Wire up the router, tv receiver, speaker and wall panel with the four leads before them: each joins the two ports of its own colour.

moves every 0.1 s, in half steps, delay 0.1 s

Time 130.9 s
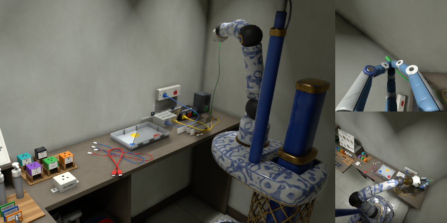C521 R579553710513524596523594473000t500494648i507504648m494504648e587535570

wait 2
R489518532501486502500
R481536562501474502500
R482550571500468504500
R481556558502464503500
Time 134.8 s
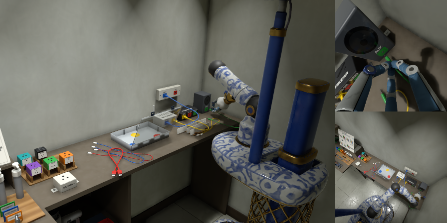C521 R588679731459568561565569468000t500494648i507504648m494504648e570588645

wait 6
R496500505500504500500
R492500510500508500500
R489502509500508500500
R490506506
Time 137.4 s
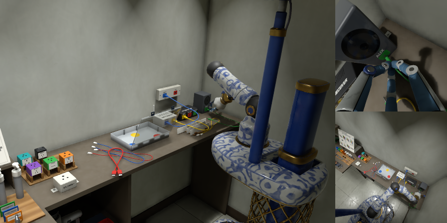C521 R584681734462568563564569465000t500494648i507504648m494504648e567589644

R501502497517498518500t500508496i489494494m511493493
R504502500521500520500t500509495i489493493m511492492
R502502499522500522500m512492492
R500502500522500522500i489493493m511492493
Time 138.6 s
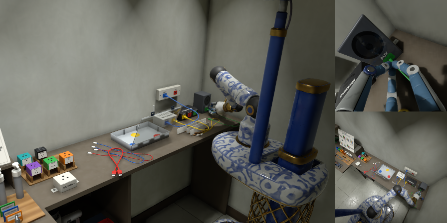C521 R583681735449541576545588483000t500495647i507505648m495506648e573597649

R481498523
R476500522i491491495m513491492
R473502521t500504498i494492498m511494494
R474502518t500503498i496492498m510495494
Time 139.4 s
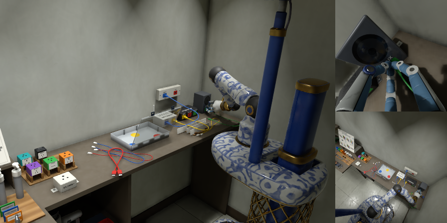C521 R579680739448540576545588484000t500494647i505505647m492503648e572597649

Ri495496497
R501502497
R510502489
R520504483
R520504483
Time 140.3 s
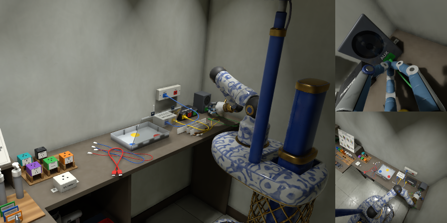C521 R584681734448540576545588484001t500492646i506505646m492504647e573597649

R507496496t500490500m493506499
R506494494i507503500
R507492491
R512486486i501500500
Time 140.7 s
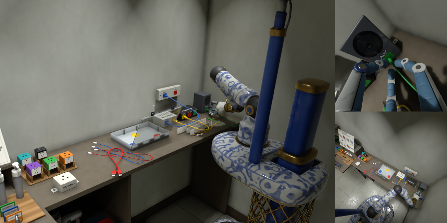C521 R585680733448540576545588484020t500482646i515509646m485509646e573596649

R516482484
R510488489t500501500m500499500
R503496498i499499500
hold
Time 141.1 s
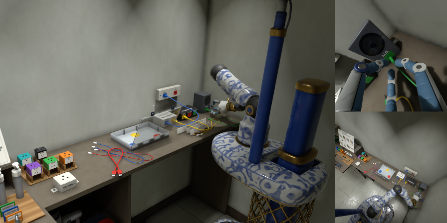C521 R587678731448540575545588484020t500482646i516509646m485509646e574594649

hold
R496508509494496506500
R490518518490494511500
R489518521490494511500
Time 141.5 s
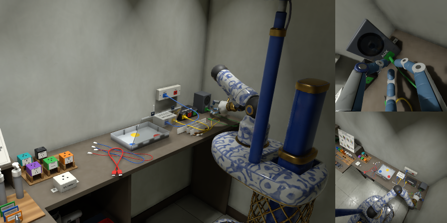C521 R586680733445541573542589482019t500483646i515509646m485509646e576596651

R489514516492494510500t500502500i498499500m502499500
R493508509t500505500i496498500m504498500
hold
R500502500t500505500i496498500m504498500
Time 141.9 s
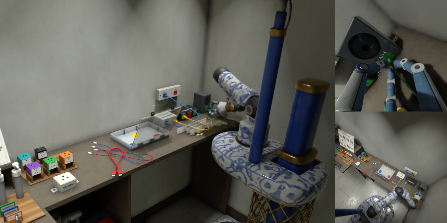C521 R584682735441541570539590480012t500487646i512507646m487507647e578598652

R500502500t500505500i496498500m504498500
R500502500t500505500i496498500m504498500
R500502500t500505500i496497500m504497500
Rt500505500i496497500m505497500
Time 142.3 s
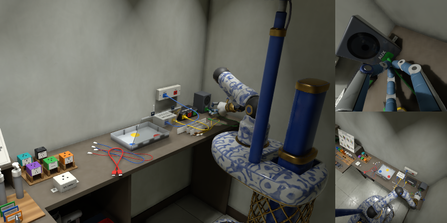C521 R584682735441541570539590480003t500492647i508505647m491505647e578599652

Rt500505500i496497500m505497500
Rt500506499i495497499m506497499
Rt500507499i494496499m507496499
Ri493496499m508495499
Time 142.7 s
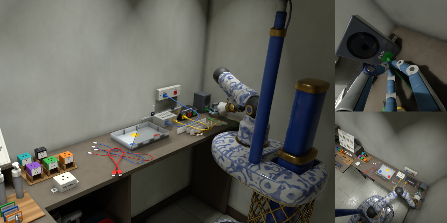C521 R585682735441541570539590480000t500494648i507505648m493505649e578599652

Rt500504498i496497498m505496497
Rt500509495i490493494m511493493
Rt500514493i485491491m516490490
Rt500515493i484490490m517490489
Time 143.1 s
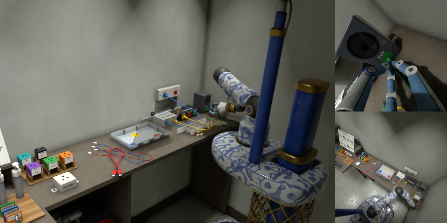C521 R585682735441541570539590479000t500495648i506505649m494505649e578599652

hold
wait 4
R497498502
R493498504
R491498508
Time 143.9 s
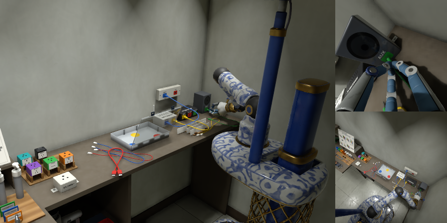C521 R585682735441541570539590479000t500496648i506505649m494505649e578599652

R487498510
R486498511
R485500514
R484500516
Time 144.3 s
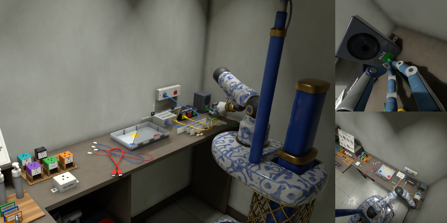C521 R584682736442542570539590479000t500497648i506506649m494506649e578599652

R482500517
R481500519
R479500520
hold
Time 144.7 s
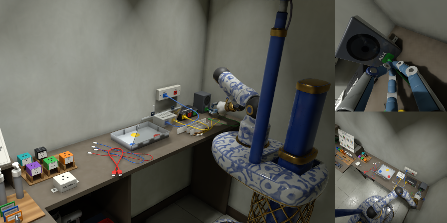C521 R584682736442542570539589479000t500497648i506507649m495507648e578599652

Rt500509495i488489492m512488493
Ri489490493m512489493
hold
R478500518
R477498516
R476494514
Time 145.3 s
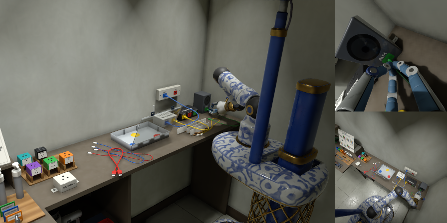C521 R584682736442542570539589478000t500498648i506507649m495508648e577598652

hold
R486500515i488489492m512488493
R489500513t500510495i487488492m513487492
R489502513t500511494i486488491m515487491
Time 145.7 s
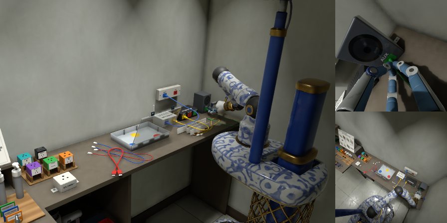C521 R582681737442542570539589479000t500497648i506507649m494508649e577598652

R489504513i485487490m516486490
R487506513t500512493
R486506511
R485504509
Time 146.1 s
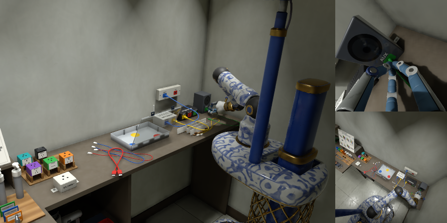C521 R582682736442542570539590479000t500497648i506506649m495507649e577599652

R485502509501498502500
R485498509
R485496509
R486496511i484488490
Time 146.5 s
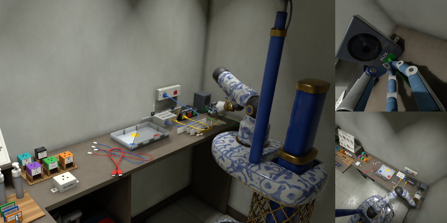C521 R582681736442542569539590479000t500497648i506506649m495507649e577598652

R485498514
R484500516
hold
hold
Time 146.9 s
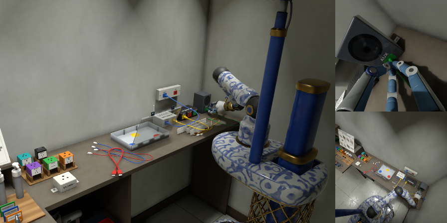C521 R582681736441542569539590479000t500497648i506507649m495507649e577598652

R491502505t500511494i486489491m514488491
R501504497t500509495i488490492m512489492
R503506493t500509496i488490493m511489493
R505504492t500509496i489491494m510491494
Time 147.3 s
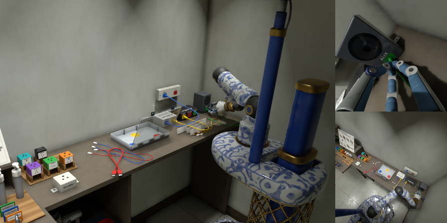C521 R582682736441541569539590480000t500496648i506505649m495506649e577599652

Rt500504497i493495495m506494495
R504502495t500495498i502500497m497500497
Rt500489498i508504498m492503498
Rt500490498i508505498m491505498
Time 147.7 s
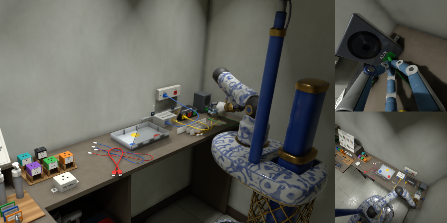C521 R583682735441541569538590480003t500490647i509504647m492505647e578599652

Ri508506498m492505499
Ri504503500m496502500
Ri501501500
Rt500499500
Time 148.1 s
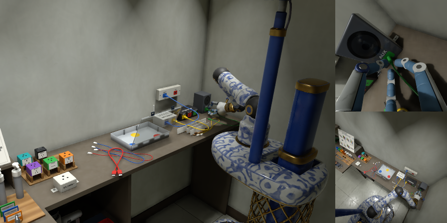C521 R583682735441541569538590480019t500483646i515509646m485509646e578599652

R502498499
R504498495
R509496492
R512494488
R516486484
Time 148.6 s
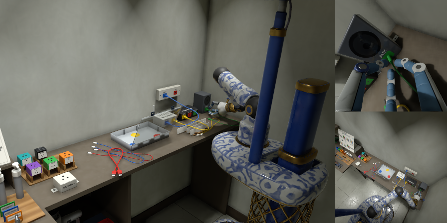C521 R585681733441541569538590480019t500483646i515509646m485509646e578598652

R518482483
R512486488
R504496495
hold
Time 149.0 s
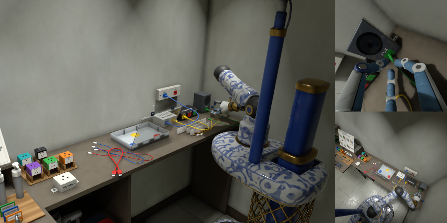C521 R588679731441541569539590480019t500483646i515509646m485509646e579595652

hold
R503474486493490497500
R508452470488480491500
R511456456484476489500
R511472449482476490500
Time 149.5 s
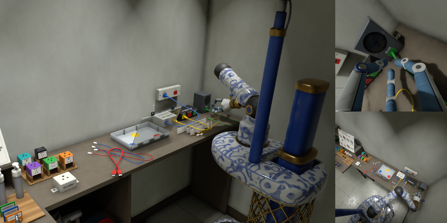C521 R589673726437547561544587478019t500483646i515509646m485509646e579589649

R511486444482476490500
R512494442482474490500
R510504443482474490500
R508512444482476490500
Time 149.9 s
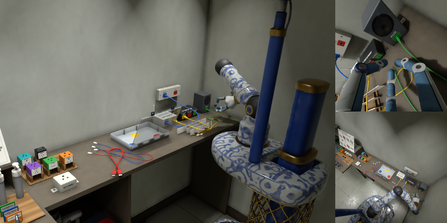C521 R591671713431559542555580476019t500483646i515509646m485509646e579586648

R502528452485478490500
R497538467489482493500
R497528483
hold
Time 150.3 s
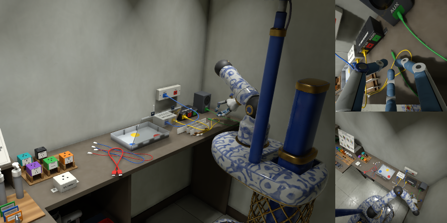C521 R591677704430567526563574477019t500483646i515509646m485509646e579589649

hold
R500500500
R497502499
R484512505499498498500
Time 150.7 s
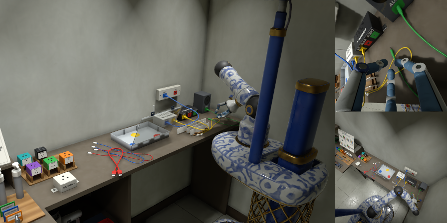C521 R591678703430567526563574477019t500483646i515509646m485509646e578589649

R473522509
R473526509e484522500
R480526505
R489524502
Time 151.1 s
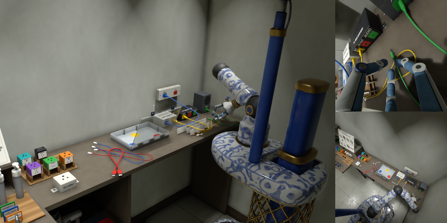C521 R585683705431568525564574477019t500483646i515509646m485509646e576593650

R494518501500500500500
R498516501
R500516500
R500510500
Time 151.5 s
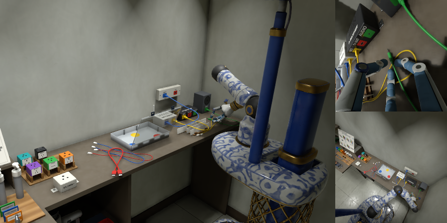C521 R585687705430567525564574477017t500483646i515507646m485506646e576596650

Ri500502501
R498506501m500504501
Ri500504502
Rt500502500i499503501m502503501
R498502501t500505500i497501501m504502501
Ri496501501
Rt500505500m505501501
